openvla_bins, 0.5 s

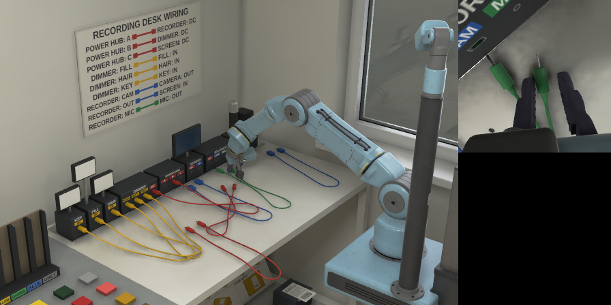R 7 59 2621, -19 63 76, 91 -17 38, 24. Base. Camera 1155, 1 -91 -41

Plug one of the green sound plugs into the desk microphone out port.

128 128 129 128 128 128 2 128 128 128
